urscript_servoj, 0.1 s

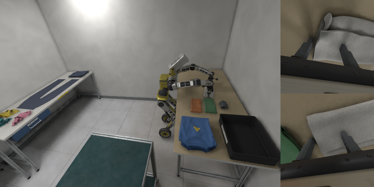R joints 108 12 -126 73 -58 60 60, 528 -51 819, 3 12 -99, 21 97 13, 70. L joints 96 24 -108 62 -71 76 22, 565 154 819, -2 -13 -99, -21 -97 13, 70. Torso joints 299. Base. Camera 148 -1687 1913, -29 79 -54, 96 26 -13
servoj([1.8779, 0.2125, -2.1924, 1.2713, -1.0128, 1.0548, 1.0411]) # right
rq_move(93) # right
servoj([1.6777, 0.4273, -1.8846, 1.0799, -1.2340, 1.3290, 0.3792]) # left
rq_move(93) # left
set_torso([0.299])
set_base([0.000, 0.000, 0.0000])

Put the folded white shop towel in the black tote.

servoj([1.8776, 0.2053, -2.1957, 1.2669, -1.0148, 1.0590, 1.0444]) # right
rq_move(100) # right
servoj([1.6760, 0.4272, -1.8848, 1.0794, -1.2346, 1.3276, 0.3787]) # left
rq_move(100) # left
